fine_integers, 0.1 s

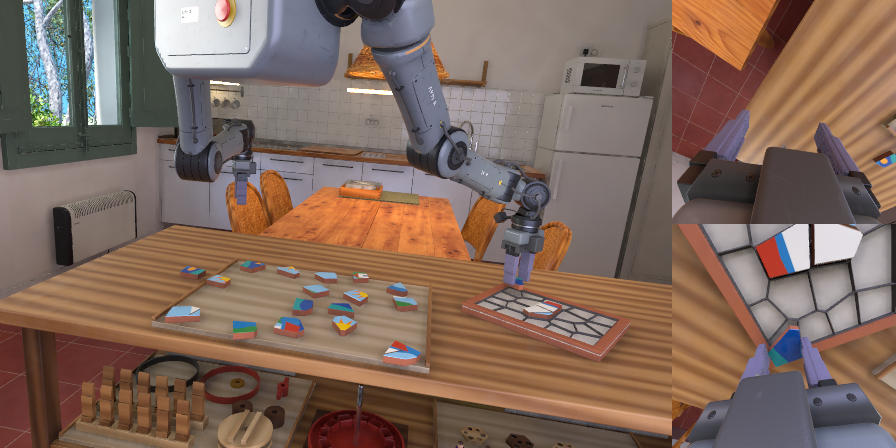R 589 -328 57, 0 0 -100, -96 28 0, 47. L 389 495 133, 0 0 -100, -57 -82 0, 94. Base. Camera -558 -682 423, 75 62 -23, 65 -76 7
58914,-32761,5687,18846,-25124,-27,4658,38929,49476,13287,29971,-9293,13,9400,0,0,0

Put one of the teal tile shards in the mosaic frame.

58946,-32854,4487,18731,-25218,-2,4270,38894,49475,13277,29971,-9294,11,9400,0,-5,4
